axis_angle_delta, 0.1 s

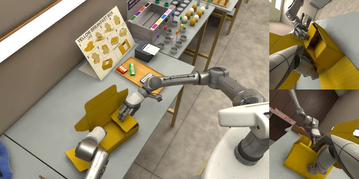R 592 -49 867, 4 55 -83, 12 82 55, 56, tips 13 15 134, 25 87 135, 7 87 135, -11 44 71. L 637 134 848, 50 -4 -86, -7 99 -8, 0, tips 18 -42 122, 20 -55 123, 7 -49 67, -11 -47 60. Base. Camera 108 433 1969, 41 -47 -78, -75 -66 0

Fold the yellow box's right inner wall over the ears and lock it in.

right position: 0.1 0.5 -0.7; rotation: -1.00 0.07 0.00 10.6; gripper: 5.5; thumb: 0.0 0.0 -0.1; index: 0.0 0.0 0.0; middle: -0.1 -0.1 0.0; ring: 0.0 0.0 -0.1
left position: -0.1 0.0 -0.5; rotation: -0.30 0.89 -0.34 0.3; thumb: 0.2 -2.1 -1.0; index: 0.4 1.9 -1.2; middle: 0.0 0.0 0.0; ring: 0.0 0.0 0.0
base: 0.0 0.0 0.0
